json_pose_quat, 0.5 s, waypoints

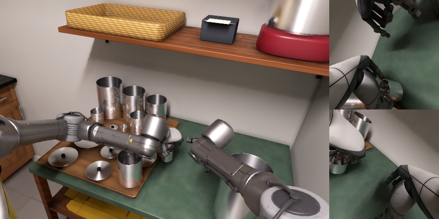R 738 31 104, 1 0 -100, 82 57 1, 57, tips 10 1 134, 16 101 135, 7 47 80, -11 43 71. L 677 182 76, 5 34 -94, -99 12 -1, 30, tips 13 -16 134, 17 -75 136, 7 -48 67, -12 -47 60. Base. Camera 153 -344 733, 58 62 -52, 75 -66 5
{"right": {"position": [0.738, 0.031, 0.104], "rotation": [0.002, 0.462, 0.887, 0.003], "gripper": 0.057, "thumb": [0.010, 0.001, 0.134], "index": [0.016, 0.101, 0.135], "middle": [0.007, 0.047, 0.080], "ring": [-0.011, 0.043, 0.071]}, "left": {"position": [0.677, 0.182, 0.076], "rotation": [0.135, -0.653, 0.736, 0.113], "gripper": 0.030, "thumb": [0.013, -0.016, 0.134], "index": [0.017, -0.075, 0.136], "middle": [0.007, -0.048, 0.067], "ring": [-0.012, -0.047, 0.060]}, "base": [0.000, 0.000, 0.000]}

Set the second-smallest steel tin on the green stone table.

{"right": {"rotation": [0.003, 0.462, 0.887, 0.003], "gripper": 0.058, "thumb": [0.010, 0.000, 0.134], "index": [0.016, 0.102, 0.135], "ring": [-0.011, 0.043, 0.072]}, "left": {"position": [0.662, 0.168, 0.044], "rotation": [0.132, -0.646, 0.743, 0.114], "gripper": 0.014, "thumb": [0.016, -0.039, 0.130], "index": [0.020, -0.053, 0.129]}}
